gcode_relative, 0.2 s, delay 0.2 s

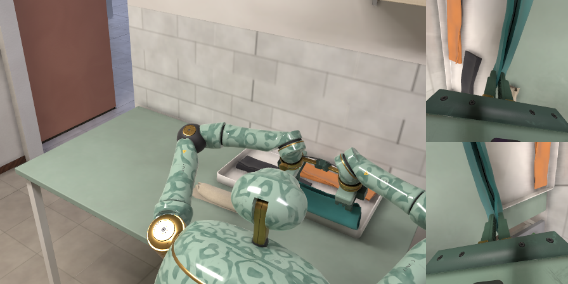R 607 -77 157, 41 0 -91, 91 1 41, 7. L 605 103 160, 42 1 -91, -91 -1 -42, 7. Base. Camera -494 -328 972, 71 49 -50, 58 -82 2

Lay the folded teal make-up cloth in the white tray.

T1 G91 G1 X28.6 Y0.5 Z-0.7 A0.2 B-1.2 C-0.2 S5.7
T2 G91 G1 X28.8 Y0.3 Z-1.1 A0.0 B-0.8 C-0.1 S4.6
